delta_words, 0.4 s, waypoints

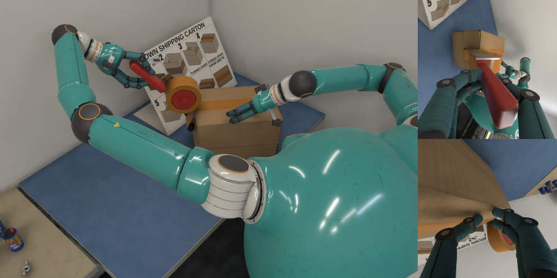R 77 753 902, -74 64 22, -48 -28 -83, 15, tips 0 -17 145, 12 16 146, -12 15 147. L -180 633 933, 81 58 12, 57 -82 10, 17, tips 0 18 145, 12 -17 147, -12 -17 145. Base. Camera 1786, 0 69 73, 100 0 0

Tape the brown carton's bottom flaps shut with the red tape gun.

R down 7 away 1 tipnear 1 open 6t500494502i500500500m500500500 L right 32 up 26 away 8 tipnear 3 tipleft 17 close 15t500472485i500521492m500520493 B500500500
